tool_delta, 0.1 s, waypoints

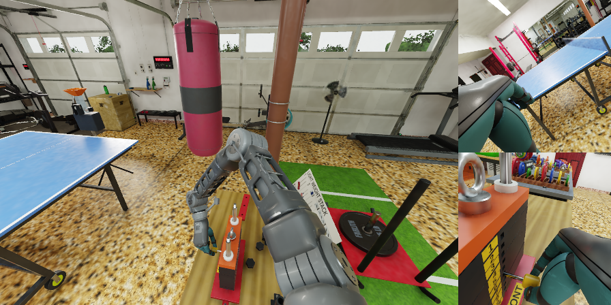R -64 698 409, 42 91 -9, -20 0 -98, 6, tips 14 33 124, 15 62 125, 7 45 63, -10 43 56. L -367 437 -401, -39 92 4, 92 39 -8, 96, tips 15 12 123, 21 -106 124, 4 -106 125, -13 -107 122. Base. Head -85 30. Camera 803, 0 50 87, 100 0 0

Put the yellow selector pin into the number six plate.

R505500502500500500494t503517495i502483494m500500500r500500500 L500500500499500499500 B501500499 E501500
